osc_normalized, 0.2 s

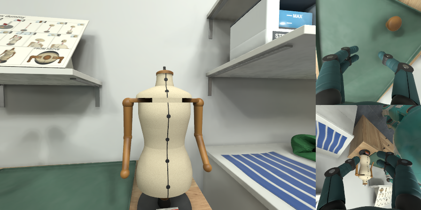R 210 -350 1195, 24 45 -86, -87 50 2, 39, tips 0 -29 145, 12 27 147, -12 27 147. L 389 611 884, 1 2 -100, 85 53 2, 46, tips 0 32 146, 12 -31 146, -12 -31 146. Base. Head 10 2. Camera 198 16 1117, 98 18 -3, 18 -98 0

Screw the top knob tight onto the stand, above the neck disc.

[0.000, 0.000, 0.000, 0.000, 0.000, 0.000, 0.38, 0.000, 0.000, 0.000, 0.000, 0.000, 0.000, 0.000, 0.000, 0.000, 0.053, 0.268, -0.004, -0.019, 0.003, 0.332, 0.28, 0.000, 0.000, 0.000, 0.000, 0.000, 0.000, 0.000, 0.000, 0.000, 0.000, 0.000, 0.000, 0.000, 0.000]
